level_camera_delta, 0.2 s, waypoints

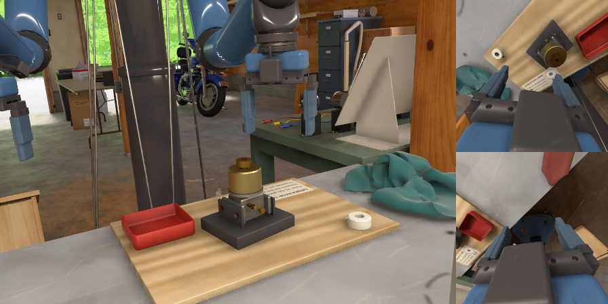R -398 152 647, 0 100 0, -99 0 11, 94. L 78 140 667, 0 100 0, -92 0 39, 94. Base. Camera 334, -2 26 97, 100 6 0

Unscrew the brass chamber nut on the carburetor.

R500500499 L479507499500537500460 B500500500
